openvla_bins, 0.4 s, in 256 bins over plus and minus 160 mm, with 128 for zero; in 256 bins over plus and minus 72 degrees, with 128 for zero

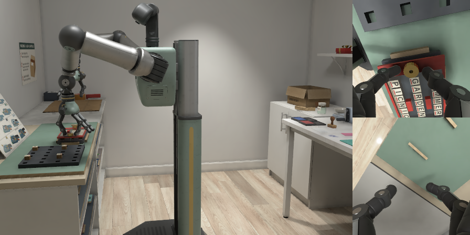R -584 -130 2114, 1 98 19, -61 16 -78, 48, tips 0 -33 145, 23 103 129, 0 32 146, -23 103 129. L -494 68 1685, 1 98 18, -99 -1 11, 34, tips 0 27 145, 23 -103 129, 0 -25 146, -23 -101 131. Base. Camera 454, 0 -98 -19

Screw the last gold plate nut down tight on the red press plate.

128 128 128 128 128 128 98 128 128 128 128 128 128 128 128 128 128 128 128 129 129 129 128 128 128 69 128 128 128 128 128 128 128 128 128 128 128 128 128 128 128
